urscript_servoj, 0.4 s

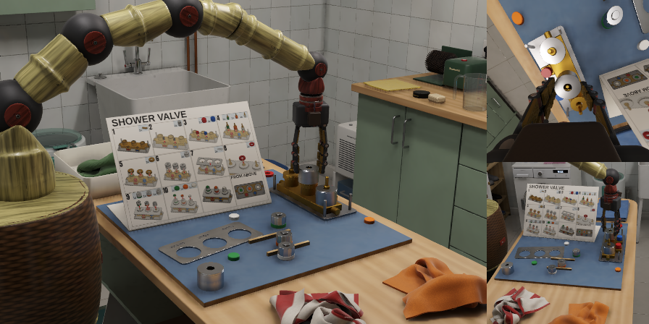R joints -4 51 17 50 0 61 110, 820 53 124, 0 0 -100, -96 28 0, 56. Torso joints 329. Base. Camera -146 -1507 755, 42 85 -32, 90 -44 1
servoj([-0.0655, 0.8979, 0.2912, 0.8702, 0.0011, 1.0723, 1.9171])
rq_move(147)
set_torso([0.329])
set_base([0.000, 0.000, 0.0000])

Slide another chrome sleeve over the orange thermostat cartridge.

servoj([-0.0654, 0.9074, 0.2961, 0.8686, 0.0011, 1.0593, 1.9170])
rq_move(166)
